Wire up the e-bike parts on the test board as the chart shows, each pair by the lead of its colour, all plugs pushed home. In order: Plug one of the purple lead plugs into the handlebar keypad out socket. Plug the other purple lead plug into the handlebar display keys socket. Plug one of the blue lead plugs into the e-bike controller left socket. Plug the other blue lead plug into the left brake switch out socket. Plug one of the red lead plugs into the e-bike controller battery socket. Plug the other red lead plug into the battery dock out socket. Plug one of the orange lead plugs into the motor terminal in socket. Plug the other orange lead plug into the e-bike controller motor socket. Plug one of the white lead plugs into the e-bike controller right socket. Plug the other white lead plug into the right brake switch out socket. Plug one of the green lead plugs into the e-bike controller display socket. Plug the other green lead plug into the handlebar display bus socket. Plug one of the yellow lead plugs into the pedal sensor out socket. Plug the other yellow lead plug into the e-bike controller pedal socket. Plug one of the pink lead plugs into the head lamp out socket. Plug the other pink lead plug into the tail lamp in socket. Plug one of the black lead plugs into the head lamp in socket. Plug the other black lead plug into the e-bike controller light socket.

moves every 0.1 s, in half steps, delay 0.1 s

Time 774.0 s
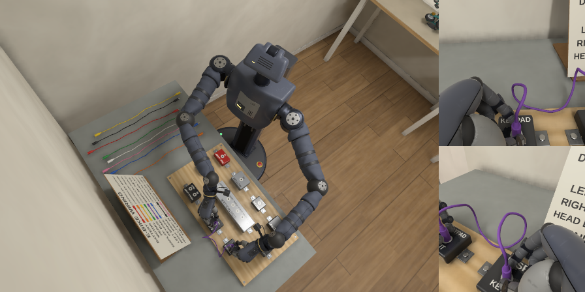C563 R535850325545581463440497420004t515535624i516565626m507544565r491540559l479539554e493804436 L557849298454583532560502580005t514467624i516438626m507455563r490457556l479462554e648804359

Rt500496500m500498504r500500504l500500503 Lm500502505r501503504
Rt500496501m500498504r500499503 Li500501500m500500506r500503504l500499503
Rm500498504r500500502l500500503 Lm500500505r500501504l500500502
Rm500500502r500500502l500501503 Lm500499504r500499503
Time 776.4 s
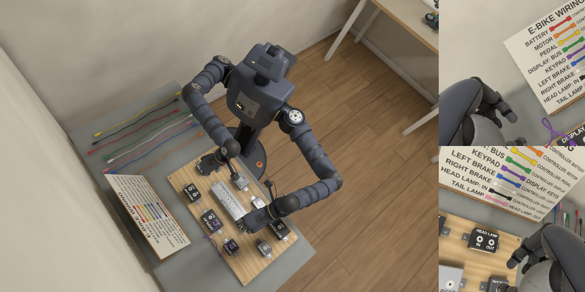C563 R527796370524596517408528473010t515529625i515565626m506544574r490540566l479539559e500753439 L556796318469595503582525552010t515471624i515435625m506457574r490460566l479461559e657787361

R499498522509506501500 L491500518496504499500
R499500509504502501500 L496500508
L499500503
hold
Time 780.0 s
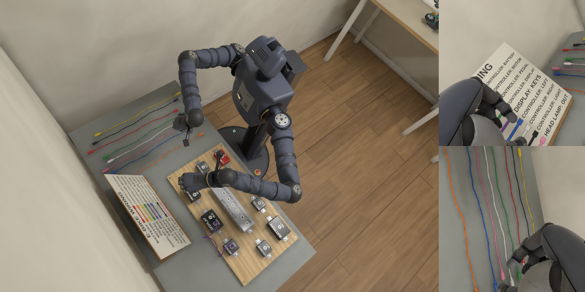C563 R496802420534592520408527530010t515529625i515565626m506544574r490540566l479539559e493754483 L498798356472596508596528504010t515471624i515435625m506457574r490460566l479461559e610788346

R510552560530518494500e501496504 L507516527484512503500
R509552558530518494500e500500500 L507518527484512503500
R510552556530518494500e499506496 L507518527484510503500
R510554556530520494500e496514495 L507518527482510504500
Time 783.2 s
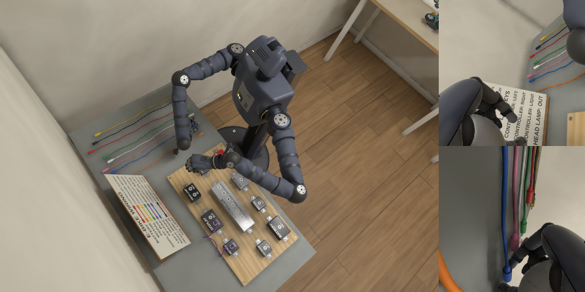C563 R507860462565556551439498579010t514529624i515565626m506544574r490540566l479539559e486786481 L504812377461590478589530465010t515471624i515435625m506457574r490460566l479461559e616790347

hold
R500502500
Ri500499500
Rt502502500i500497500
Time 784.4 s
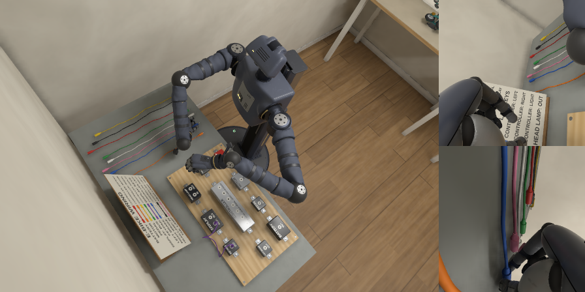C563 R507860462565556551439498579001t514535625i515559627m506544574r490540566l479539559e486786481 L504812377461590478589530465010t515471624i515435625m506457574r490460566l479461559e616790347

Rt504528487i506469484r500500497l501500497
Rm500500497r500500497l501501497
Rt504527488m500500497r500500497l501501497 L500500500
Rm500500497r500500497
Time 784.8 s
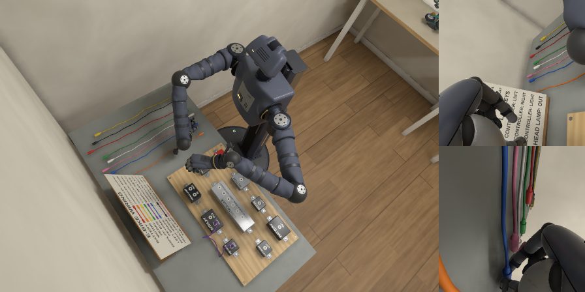C563 R507860462565556551439498579000t515537624i516558626m506544570r490540562l479540556e486786481 L504812377461590478589530465010t515471624i515435625m506457574r490460566l479461559e616790347

Rm500500497r500500497l500500498
hold
R502504499m500500497r500501497l500500498
hold
R502506499
Rm500500497r500501498l500501498
hold
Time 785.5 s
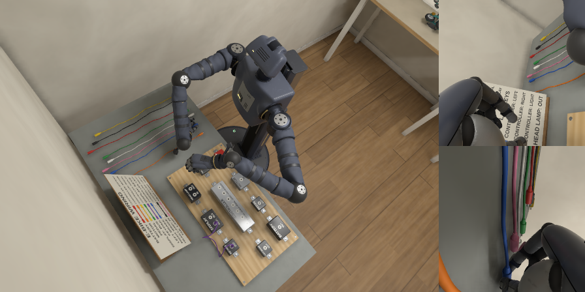C563 R507860462565556552439498579000t515537624i516558626m506544566r490541558l478540553e486786481 L504812377461590478589530465010t515471624i515435625m506457574r490460566l479461559e616790347

hold
R502506499498500501500i505473488m500501499r500501499l502498502
Ri504478491
hold
Rl501499502
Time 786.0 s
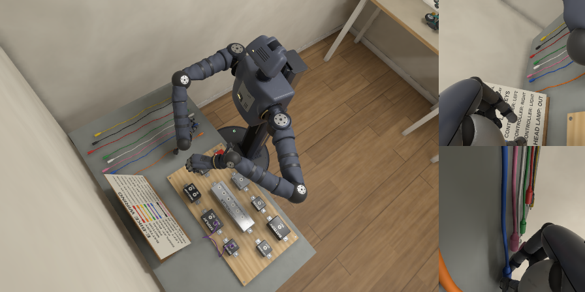C563 R507860462565556552439497579000t515537624i516559626m506545563r490542556l479539553e486786481 L504812377461590478589530465010t515471624i515435625m506457574r490460566l479461559e616790347

hold
Rl501499501
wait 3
R501496502 L477506508494504502500
R501484502 L454514515488506502500
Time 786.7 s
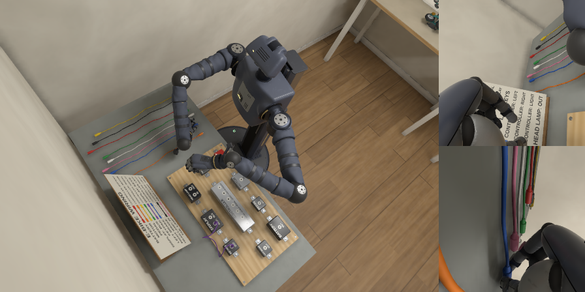C563 R507860462565556552439497579000t515538624i516559627m506545563r490542556l480538554e486786481 L504812377461590478589530465010t515471624i515435625m506457574r490460566l479461559e616790347

R499468503490494501500 L430524523484510503500
R498458501483490506500e483460531 L414528527480514504500
R502452499477486508500 L413530529478514505500
R503454501473484507500e492432532 L417530528477512506500
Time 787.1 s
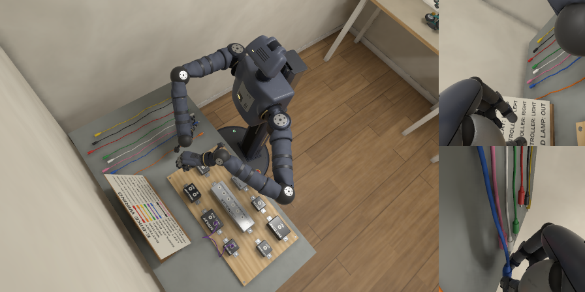C563 R507855462562561550436502577000t514538623i517559627m506545563r490542556l480538554e484781484 L490817381458586472585527455010t515471624i515435625m506457574r490460566l479461559e601793346

R501454504471482508500 L418530525479512507500
R501456504472482509500 L420530525479514507500
R503456501472484509500 L420530525479514507500
R501456502471484508500 L418532525478514505500e428510524
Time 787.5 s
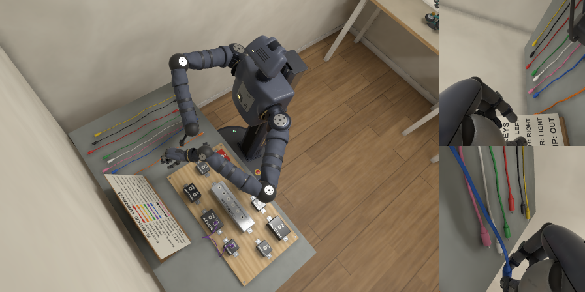C563 R507846462551574543426512567000t514538623i517559627m506545563r490542556l480538554e482767491 L472823386451579463579522443010t515471624i515435625m506457574r490460566l479461559e583798349

R501456504471482508500 L417534523478512505500
R501458504471482508500 L419532523479512507500
R501458504469482508500 L421536522479514507500
R501458502470484510500 L420536520478514505500
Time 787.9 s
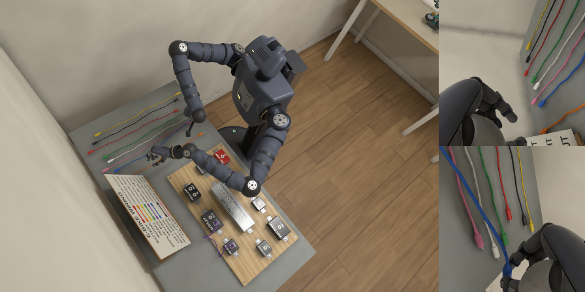C563 R507837462541585531418520553000t514538623i517560627m506545563r490542556l480538554e482756501 L454830391445571456573516433010t515471624i515435625m506457574r490460566l479461559e567801356

R501458504472484509500 L420540520478514505500
R499458504471482508500 L422540520479512507500
R499458504471482508500 L423544517481512506500
R499458504472484509500 L427546516485512505500
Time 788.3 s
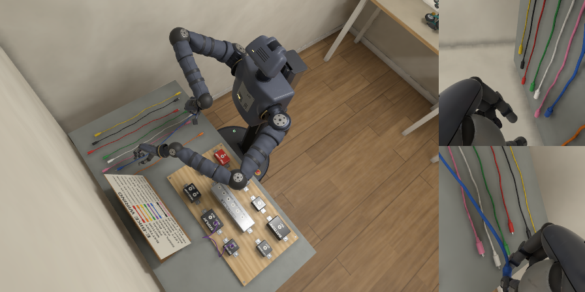C563 R506828462532593516410524536000t514538623i517560627m506545563r490542556l480538554e482749513 L437837395438562452565507425010t515471624i515435625m506457574r490460566l479461559e553804365

R499464504475486508500 L438546510489508504500
R501470502478488505500 L451544504
R500478500484490503500 L466534501
R501486502489494504500 L482526497
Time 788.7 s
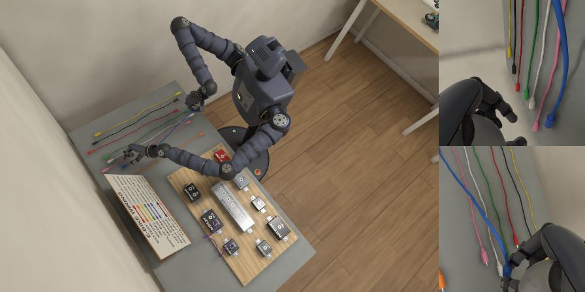C563 R506820463525597501406525522000t514539623i517560627m506545563r490542556l480538554e482745525 L423847398434556450561502421010t515471624i515435625m506457574r490460566l479461559e543806375

R500492500494496502500 L492514496
hold
hold
hold
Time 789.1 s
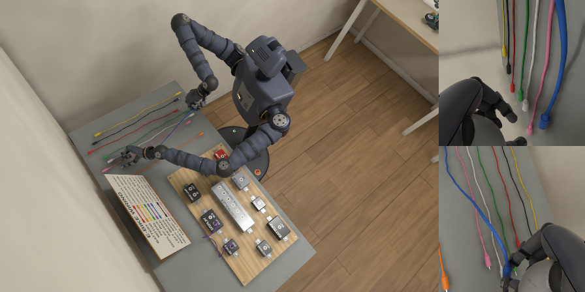C563 R506818462524597497404524517000t514539623i517560627m506545563r490542556l480538554e482744528 L421850397434556450561502421010t515471624i515435625m506457574r490460566l479461559e541808378

hold
hold
hold
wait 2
L503514501500504500500
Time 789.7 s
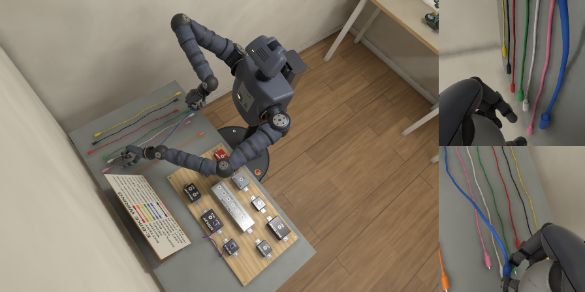C563 R506818462524597497405524517000t514539623i517560627m506545563r490542556l480538554e482744528 L421850397433556450561502421010t515471624i515435625m506457574r490460566l479461559e541808378

L505528503500506500500
L504538501500506500500
L504538501500506500500
L503532501
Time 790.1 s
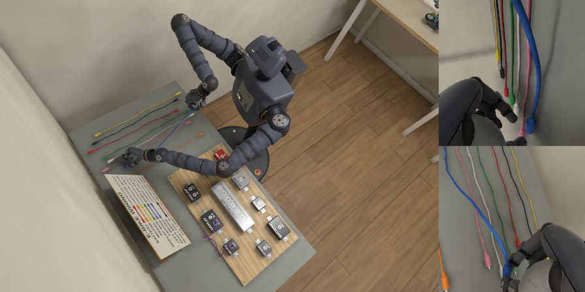C563 R506818462524597497405524517000t514539623i517560627m506545563r490542556l480538554e482744528 L421856398432556453558502418010t515471624i515435625m506457574r490460566l479461559e541809378

L501522502500502500500
L501512502
hold
hold
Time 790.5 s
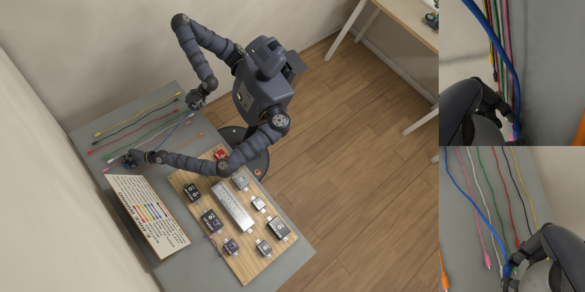C563 R506818463524597497404524517000t514539623i517560627m506545563r490542556l480538554e482744528 L422860398431556454557502418010t514471624i515435625m506457574r490460566l479461559e541811379

Lt501497500i500504500
Lt501496500i500505500
hold
Lt501496500i501506500
Lt501496500i501506500
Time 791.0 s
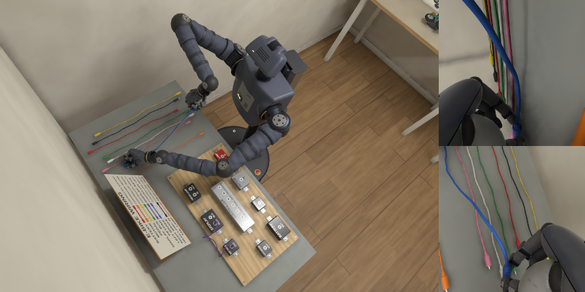C563 R506818463524597497404524517000t514539623i517560627m506545563r490542556l480538554e482744528 L422860398431556454557502418006t514468624i515438626m506457574r490460566l479461559e541811379

Li501507499
R500500500 Lt500496500i501508499
L499504498t501491497i502512496m500500499r500500499l500500499
Lt503481493i504521491m501500497r500500497l500500498
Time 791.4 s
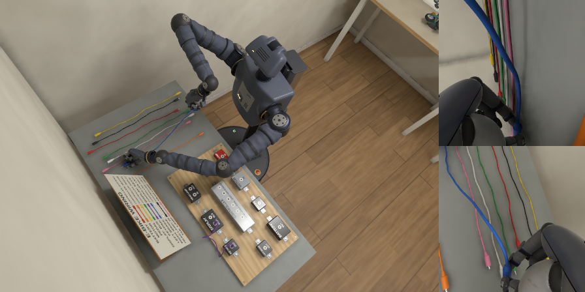C563 R506818463524597497405524517000t514539623i517560627m506545563r490542556l480538554e482744528 L422860398431556454556502418002t514466625i516442627m506457574r490460566l479461559e541811379

Lt504472487i506529485l500500497
Lt503474488m500500497r500500497
Lt503474489i505529486m500500497r500500497l501499497
Lm500500497
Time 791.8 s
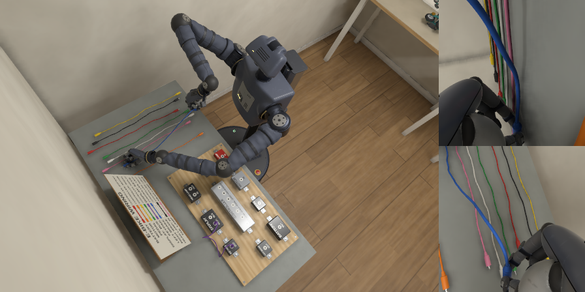C563 R506818463524597497404524517000t514539623i517560627m506545563r490542556l480538554e482744528 L421860398431556454556502417000t514464623i516443626m506456571r490460562l479461557e541811380

Lt504474489m500500497r500500497l501499498
Lm500500497r500500497l500500498
hold
Lm500500497r500499497l500500498
hold
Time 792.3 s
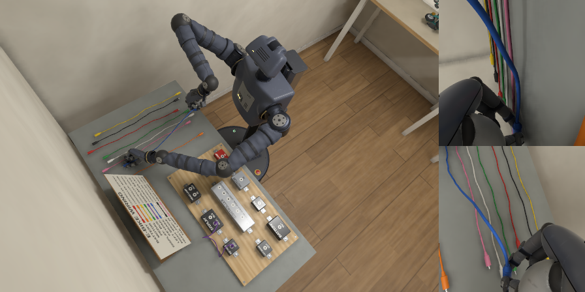C563 R506818463524597497404524517000t514539623i517560627m506545563r490542556l480538554e482744528 L421860398431556454556503417000t514464624i516443626m506456566r490460558l479460553e541811380

hold
Lm500499498r499499499l500499499
hold
hold
Lm500500499r500499499l501502502
hold
hold
Ll502501502
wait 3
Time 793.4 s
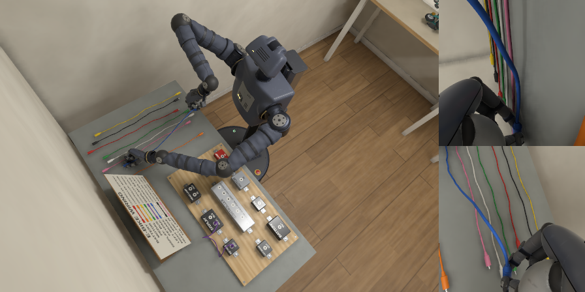C563 R506818463524597497404524517000t514539623i517560627m506545563r490542556l480538554e482744528 L421860398431556454556503417000t514464624i516443626m507455563r490458556l480462554e541811380

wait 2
R495484491498498501500e506490506 L504480499501498497500
R489466480494494502500e509486509 L509452497503496497500
R485454461492490501500e507488502 L520418496509494497500
R484452444492488501500 L530404490515490495500
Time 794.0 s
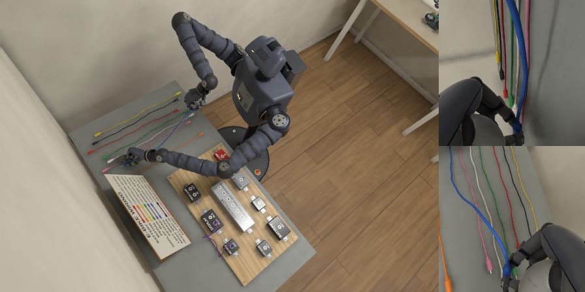C563 R504814460524597495404524514000t514539623i517560627m506545563r490542556l480538554e484743529 L423854398432558454558503419000t514464624i516443626m507455563r490458556l480462554e542809377

R482458432490486501500 L540400482522486495500e532444451
R480466427489486499500 L549406475525484492500e539448451
R480470422489486499500 L557412468527482491500e546460453
R482474422489488499500 L564418466527482491500e554462453
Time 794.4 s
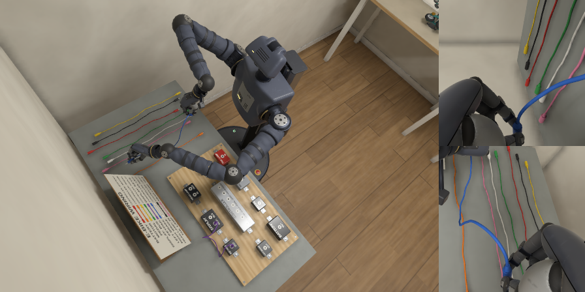C563 R500806447524597492403525504000t514539623i517560627m506545563r490542556l480538554e484742525 L431836394439566457565511425000t514464624i516443626m507455563r490458556l480462554e549798367

R485478423488488502500 L571426459527482491500
R484478421488486502500 L573432454527482491500
R482480420488486502500e502502455 L575436452527482491500
R482484422489488499500e504504454 L577444451527484491500
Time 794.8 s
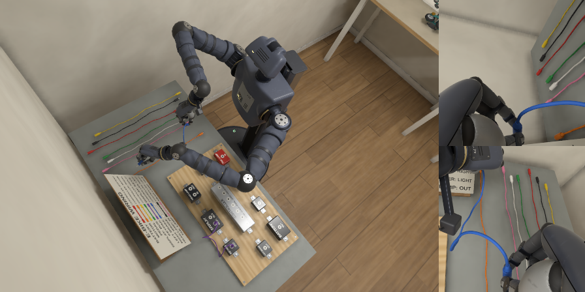C563 R496800428525596486403524491000t514539623i517560627m506545563r490542556l480538554e485744515 L448819385449578464576522439000t514464624i516443626m507455563r490458556l480462554e561791357

R484486421489488499500 L580446448527484491500
R484486419487488500500 L581452446527482491500
R484486419488486502500 L582454443527482491500
R484488421488486502500 L584458442527482491500
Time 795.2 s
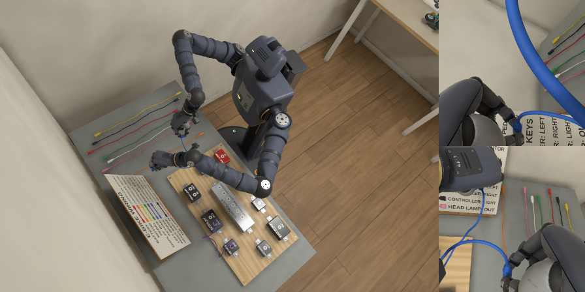C563 R492797410527594482405523480000t514539623i517560627m506545563r490542556l480538554e486746505 L465808374458587474585527454000t514464624i516443626m507455563r490458556l480462554e577787350

R484490419488488502500 L584460442527484491500
R484490419489488499500 L584464442527484491500
R485490418489488499500e520520445 L585468440525482492500
R485490418488486502500e524518446 L587470439525482492500
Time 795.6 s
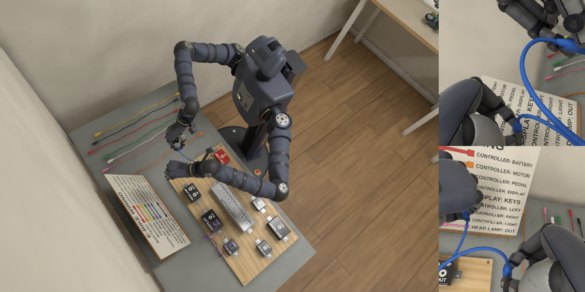C563 R489795393529593478408522469000t514539623i517560627m506545563r490542556l480538554e488751493 L484800362466593487591529470000t514464624i516443626m507455563r490458556l480462554e594785347

R485490418488486502500 L587470439527484491500
R484492421487488500500 L585474440527484491500
R485494429489490499500 L575480446523486492500
R488496439492492501500 L563486456518488492500
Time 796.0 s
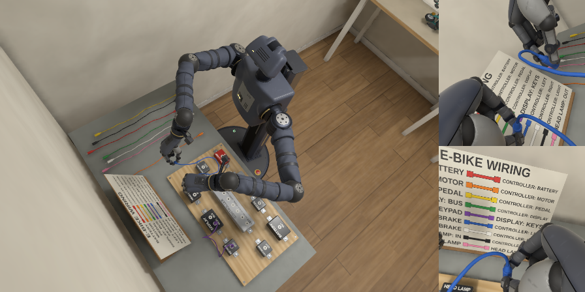C563 R485793375531591474411518458000t514539623i517560627m506545563r490542556l480538554e494756481 L502794350472596501595528488000t514464624i516443626m507455563r490458556l480462554e610785346

R493496454494494500500 L546490468515490493500
R495498472494496500500 L531492479509494497500
R496498487496498501500 L516496491504496499500
hold
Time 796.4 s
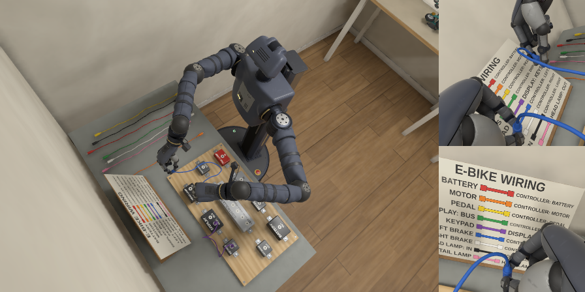C563 R484792366532590472413517454000t514539623i517560627m506545563r490542556l480538554e500761471 L511792344475596508597526496000t514464624i516443626m507455563r490458556l480462554e618785347

hold
hold
B500500503
B502500512
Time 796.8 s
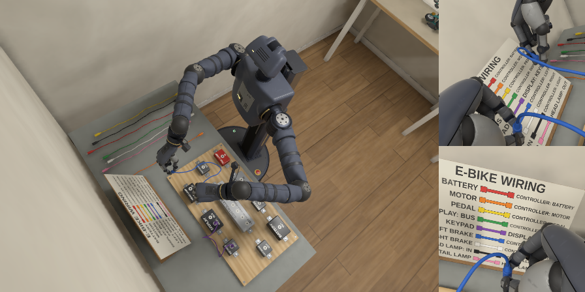C563 R484792366532590471413516454000t514539623i517560627m506545563r490542556l480538554e501761471 L512793344475596508597525496000t514464624i516443626m507455563r490458556l480462554e618785347

B505500527
R503500497 L503500497 B507500542
B509500555
R507500496 L505500496 B510501565
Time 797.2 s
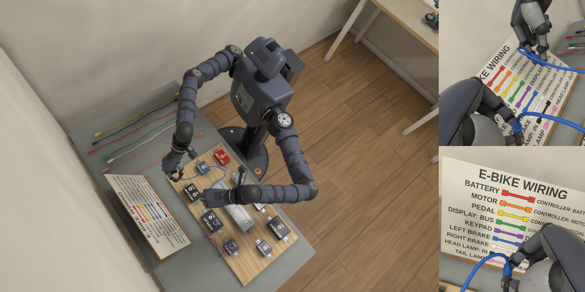C563 R493792356535590474417516446000t514539623i517560627m506545563r490542556l480538554e501761464 L522792336475597506597525505000t514464624i516443626m507455563r490458556l480462554e626785349

B512501572
L503498501 B512501575
B513501575
B512501572
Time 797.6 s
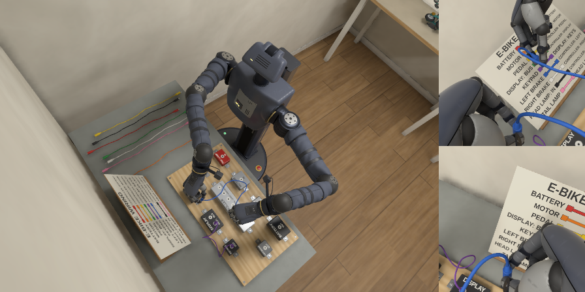C563 R519792335539590482430516430000t514539623i517560627m506545563r490542556l480538554e504761443 L552792322474596500593525525000t514464624i516443626m507455563r490458556l480462554e649785355

B511501566
B509501557
B508500544
R497498503 L497498503 B505500530
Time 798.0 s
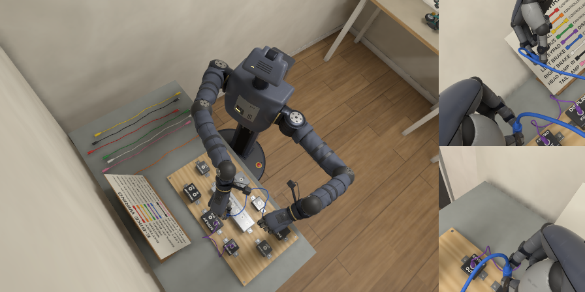C563 R545792321542590490444516418000t514539623i517560627m506545563r490542556l480538554e510761423 L580792314474596496587526542000t514464624i516443626m507455563r490458556l480462554e670785366

L494500502 B503500515
R492498503 L492500503
hold
hold
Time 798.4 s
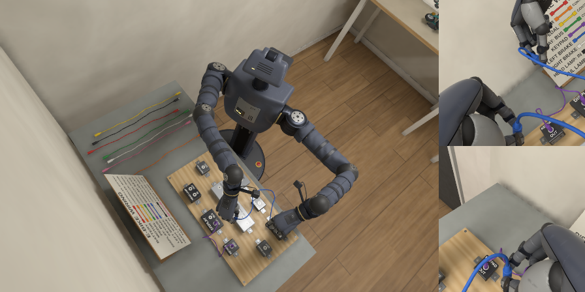C563 R550792319542590491448516416000t514539623i517560627m506545563r490542556l480538554e512761418 L585793313474596495585526545000t514464624i516443626m507455563r490458556l480462554e676785370

hold
R503500501
hold
hold
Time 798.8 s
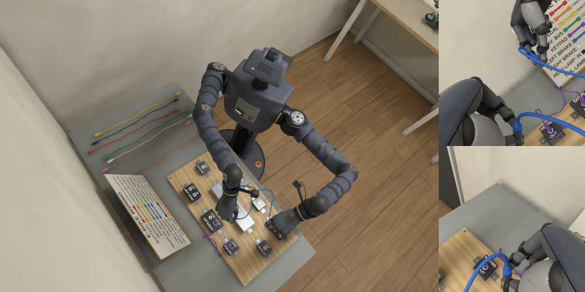C563 R549792319542590491448516416000t514539623i517560627m506545563r490542556l480538554e512761418 L585793314474596495586525545000t514464624i516443626m507455563r490458556l480462554e675785370

hold
hold
hold
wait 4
R509510503497496499500 L506512492507496502500
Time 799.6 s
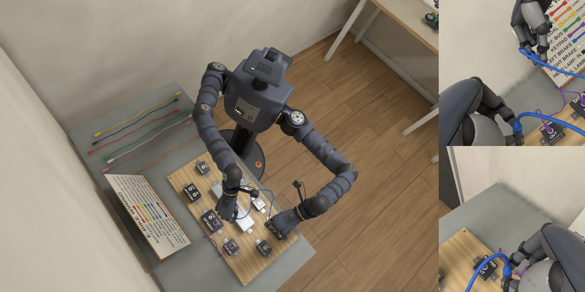C563 R549792319542590491448516416000t514539623i517560627m506545563r490542556l480538554e512761418 L585793314474596495586525545000t514464624i516443626m507455563r490458556l480462554e675785370

R521522506495492497500 L511526482514492504500
R532532508492490496500 L516542472520486504500
R537536509492486494500 L518552466525482504500
R539542510491484492500 L520558466529482505500
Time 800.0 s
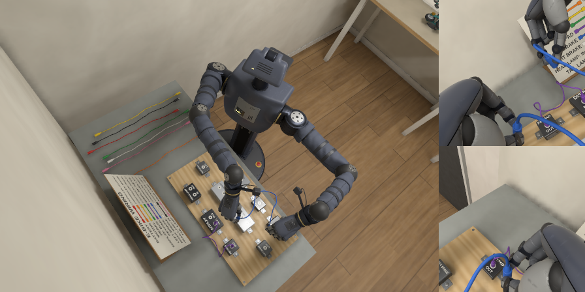C563 R553796320544589490452514413000t514539623i517560627m506545563r490542556l480538554e508763418 L587798310472596502582523552000t514464624i516443626m507455563r490458556l480462554e675786370

R539548510489484493500 L518558466529482505500
R537558511490486495500 L519560468527482506500
R535564511492486494500e482534497 L520560470527482506500
R533568510492484494500 L518562473529482505500
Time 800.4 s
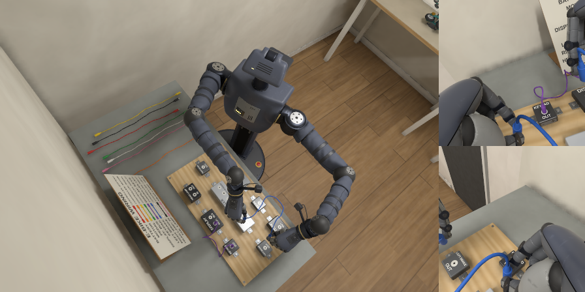C563 R562807322549587489463509408000t514539623i517560627m506545563r490542556l480538554e503769418 L590810304467593518574513566000t514464624i516443626m507455563r490458556l480462554e674789369

R530568509489484493500e482560496 L516564473529482505500
R528572509489484493500 L515570476527482506500
R526574508492486494500e492566496 L516572480523484505500
R523572507495492497500e499566498 L515570487514490504500e495516497
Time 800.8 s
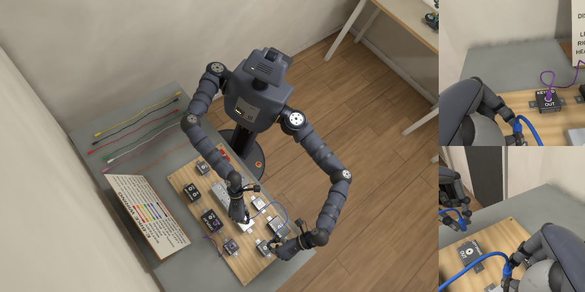C563 R569821324554584489474504403000t514539623i517560627m506545563r490542556l480538554e500780417 L594824298460586533564500577000t514464624i516443626m507455563r490458556l480462554e672792367

R520566508 L512564492507494502500e497508499
R513550506 L507550496
R503534503 L504534501
R501516502 L501516502
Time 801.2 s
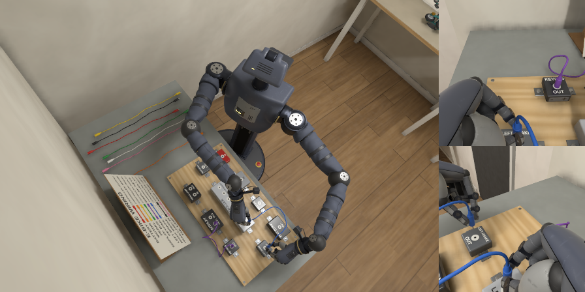C563 R573835325555583489478502403000t514539623i517560627m506545563r490542556l480538554e500791417 L596837296457582537560496580000t514464624i516443626m507455563r490458556l480462554e671795367

hold
R501500502
L501500502
hold
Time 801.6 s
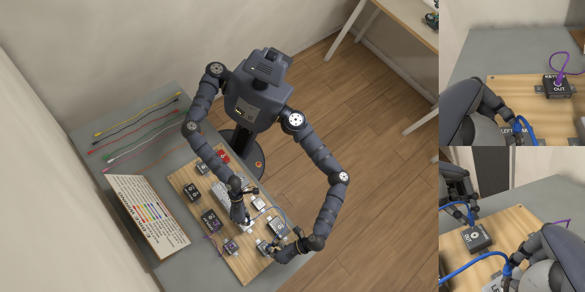C563 R573837325555583489478502403000t514539623i517560627m506545563r490542556l480538554e500792417 L597840296457582537560496580000t514464624i516443626m507455563r490458556l480462554e671795367

hold
hold
hold
hold
